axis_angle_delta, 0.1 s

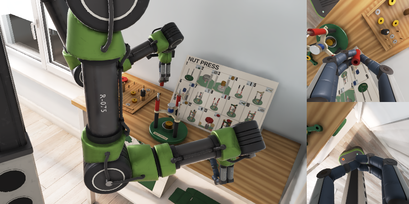R 422 -255 120, 0 0 -100, -28 -96 0, 0, tips 0 -4 128, 12 4 130, -12 5 130. L 539 248 199, 1 1 -100, 35 94 1, 5, tips 0 11 145, 12 -12 146, -12 -11 147. Base. Camera -88 -629 770, 47 70 -55, 85 -52 7

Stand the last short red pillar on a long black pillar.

right position: 0.0 0.0 0.0; rotation: 0.98 -0.19 -0.04 0.1; thumb: 0.0 0.0 0.0; index: 0.0 0.0 -0.1; middle: 0.0 -0.1 0.0
left position: -1.3 -6.0 3.1; rotation: -0.06 0.03 -1.00 7.5; gripper: 0.0; thumb: 0.0 -1.6 -0.8; index: 0.0 1.3 -0.6; middle: 0.0 1.4 -0.6
base: 0.0 0.0 0.0
